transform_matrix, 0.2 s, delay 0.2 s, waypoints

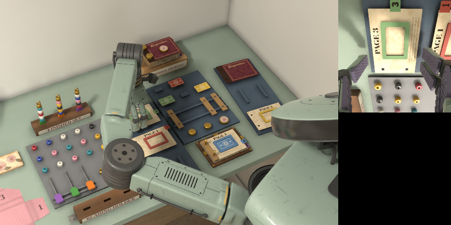R 787 -133 39, 0 0 -100, -93 37 0, 91. Base. Camera -27 692 1328, 42 -52 -74, -76 -64 2
matrix: -0.367 -0.930 0.000 0.787 -0.930 0.367 0.001 -0.133 -0.001 0.000 -1.000 0.039; gripper: 0.091
base: 0.000 0.000 0.000

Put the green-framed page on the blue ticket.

matrix: -0.375 -0.927 0.006 0.787 -0.927 0.375 0.003 -0.133 -0.005 -0.005 -1.000 0.023
